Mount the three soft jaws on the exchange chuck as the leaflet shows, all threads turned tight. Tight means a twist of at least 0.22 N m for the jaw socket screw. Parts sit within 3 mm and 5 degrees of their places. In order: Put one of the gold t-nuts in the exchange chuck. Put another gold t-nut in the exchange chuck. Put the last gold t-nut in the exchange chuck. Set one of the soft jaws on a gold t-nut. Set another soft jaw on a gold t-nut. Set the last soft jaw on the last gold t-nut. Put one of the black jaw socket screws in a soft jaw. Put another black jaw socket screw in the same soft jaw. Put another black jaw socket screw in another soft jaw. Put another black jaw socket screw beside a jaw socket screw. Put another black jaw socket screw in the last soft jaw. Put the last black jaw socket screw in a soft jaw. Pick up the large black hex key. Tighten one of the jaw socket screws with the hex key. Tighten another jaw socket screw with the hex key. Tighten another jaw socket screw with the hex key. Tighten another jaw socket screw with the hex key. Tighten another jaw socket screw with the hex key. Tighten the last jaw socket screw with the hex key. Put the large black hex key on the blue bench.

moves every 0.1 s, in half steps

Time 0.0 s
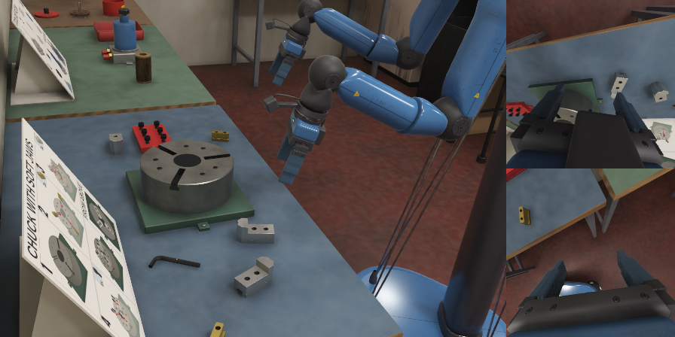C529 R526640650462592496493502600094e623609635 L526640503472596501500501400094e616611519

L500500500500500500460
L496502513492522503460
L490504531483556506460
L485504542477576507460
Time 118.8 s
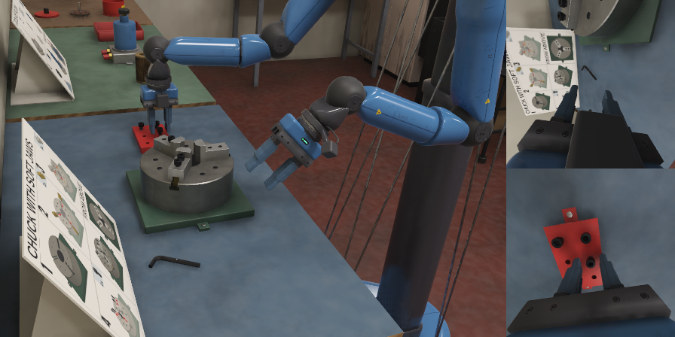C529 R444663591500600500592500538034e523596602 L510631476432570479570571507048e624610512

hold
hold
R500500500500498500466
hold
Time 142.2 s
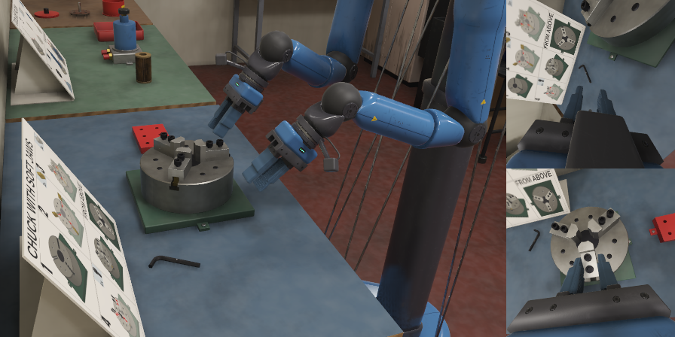C529 R485630528445580476466505594028e566611599 L507634474431571483556566550030e620611511

R455496574463516509500 L478516487566440514500
R455500578461516509500 L478516487566440512500
R464502565467514508500 L478516487568442510500
R473502546474510505500 L478516487568442510500
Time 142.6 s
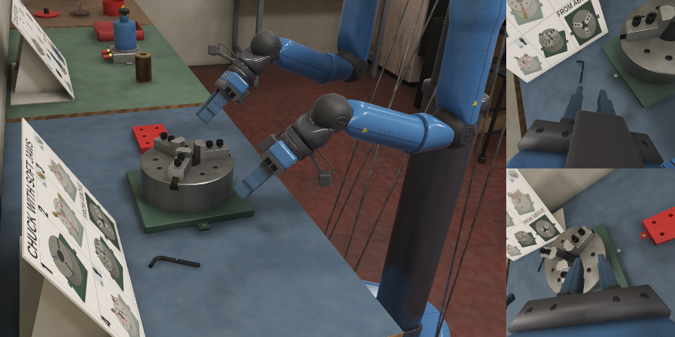C529 R476630544437568462476530592028e576612610 L502637471431571489517531593030e614612510

R485500524486504504500 L478518483567440508500
R495500507496502502500 L478518483567440506500
L478516485567442506500
L480516486565442506500
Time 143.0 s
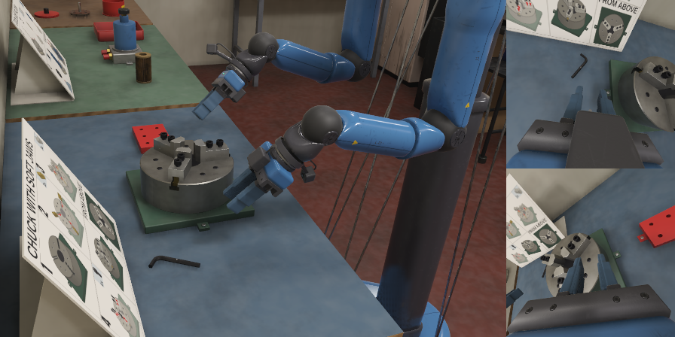C529 R474630547435564459478535591028e578612611 L497641468431572494477487596030e608612507

L480516486565440504500
L478516487567440502500
L478516487568440500500
L478516485566440500500
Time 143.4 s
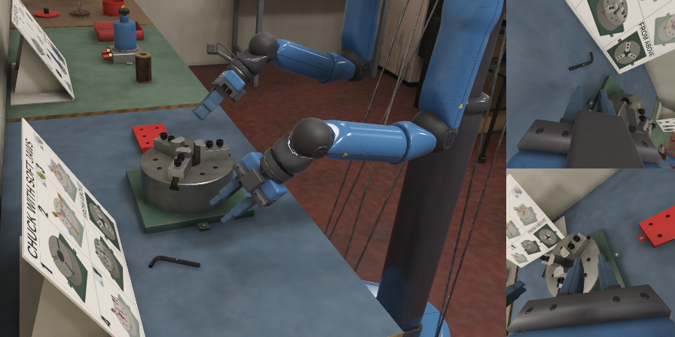C529 R474630547435564459478535591028e578612611 L492645465431572500438441551030e602612504

L478518485566442500500
L478516487566442498500
L480514486566440496500
L480516486568440496500
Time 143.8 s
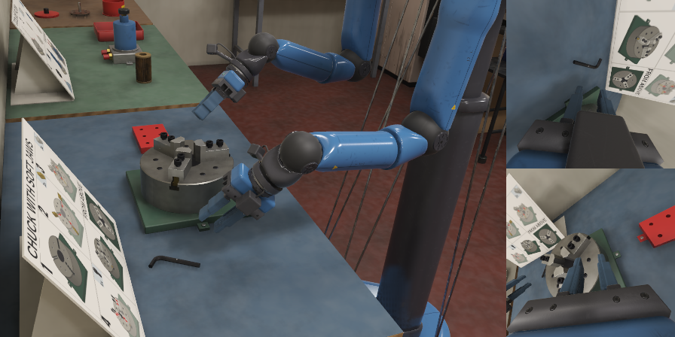C529 R474630547435564459478535591028e578612611 L488649462431572505428431494030e596612500

L478516485568440494500
L478516485567440492500
L478518485566442492500
L478518485565442490500
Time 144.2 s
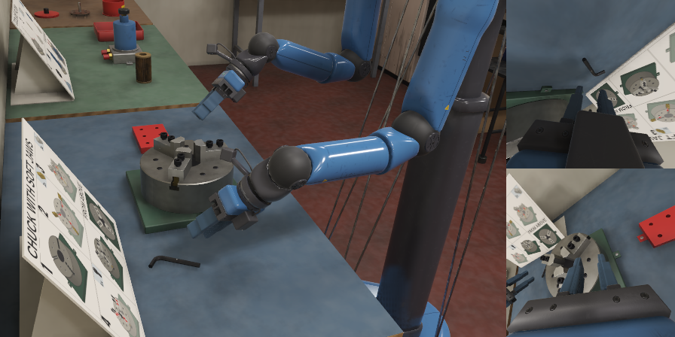C529 R474630547435564459478535591028e578612611 L483652458431572511442455432030e590610495

L480516486565442488500
L482514488561446488500
L489508493537466493500
L496500497514488498500
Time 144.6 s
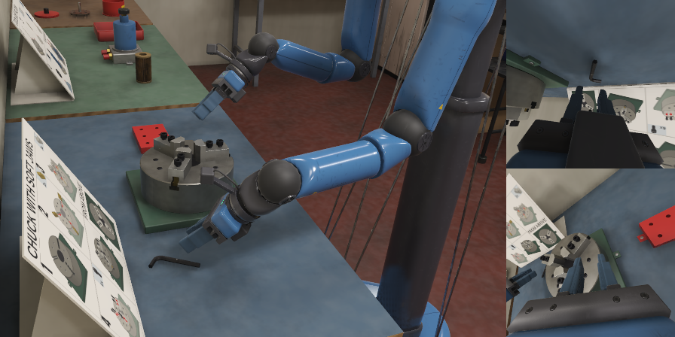C529 R474630547435564459478535591028e578612611 L478656455431571516477499403030e584608491

hold
hold
hold
hold
hold
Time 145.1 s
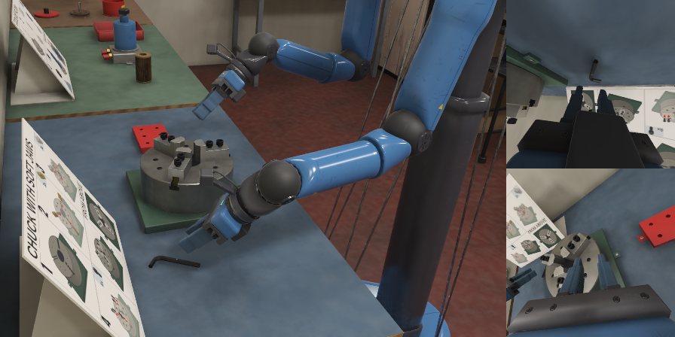C529 R474630547435564459478535591028e578612611 L478656455431571516477501403030e584608491

L494518503
L489536505
L485542506498500500500
L484542504
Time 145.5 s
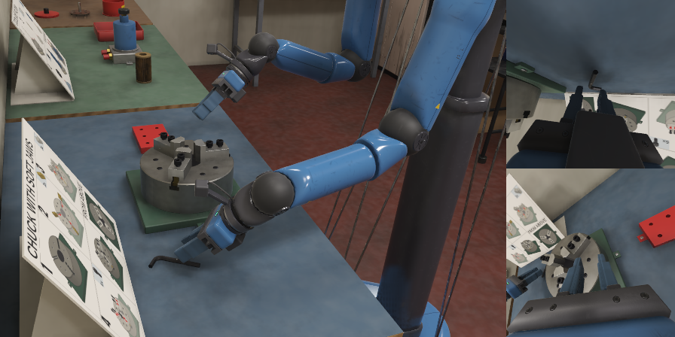C529 R474630547435564459478535591028e578612611 L475664456431571516477500403030e582608490

L488536503
L492526503
L496512500
L500504500
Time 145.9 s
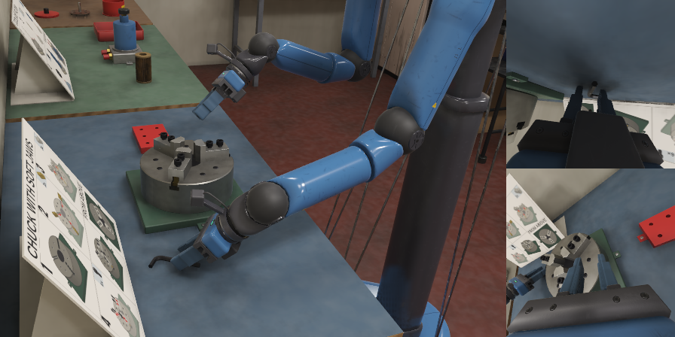C529 R474630547435564459478535591028e578612611 L474668457431571516477500403030e580607489

hold
hold
R500500500500500500503 L500504500500500498470
R500500500
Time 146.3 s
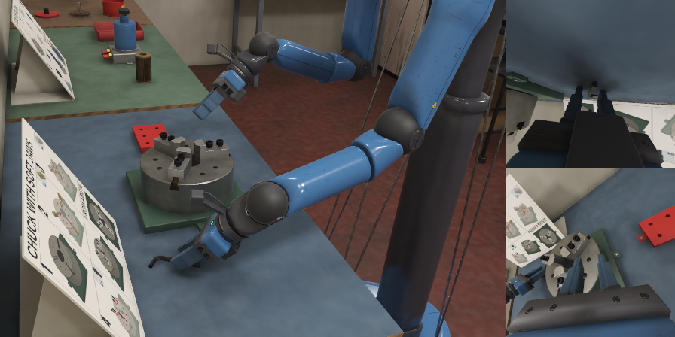C529 R474630547435564459478535591028e578612611 L474668457431571516477500403029e580607489

hold
hold
hold
hold
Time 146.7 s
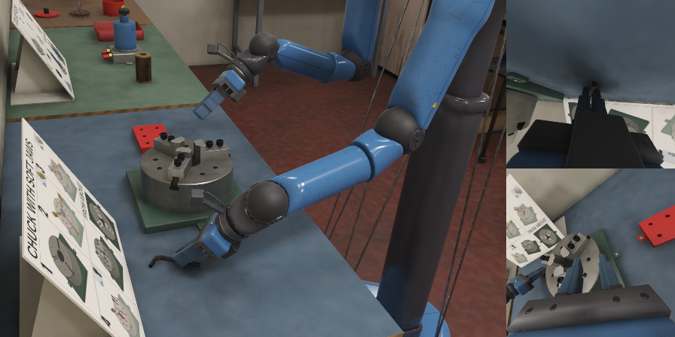C529 R474630547435564459478535591031e578612611 L474668457431571516477500403008e580607489

R498500498495502495500 L500500500
R493496493471514473500 L500478500
R486490488448528450500 L499450504500502502500
R484486486438536437500 L495426525499514504500
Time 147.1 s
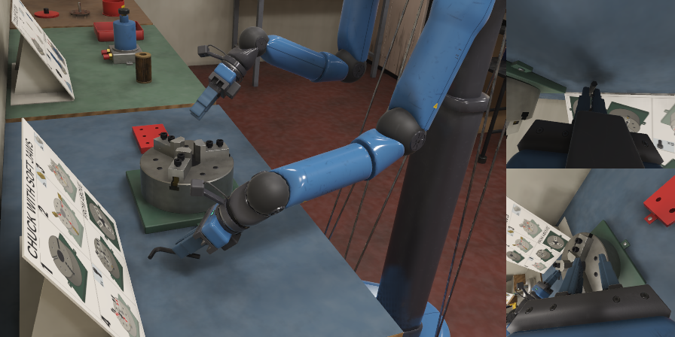C529 R472629545445567450503561579031e574612609 L474661458431570517475499403008e581607490

R484484486437538431500 L492414549497528506500
R486484486441538427500 L489408572493542511500
R486484486446536424500 L486406586492552517500
R484484486450536421500 L483408595495554523500
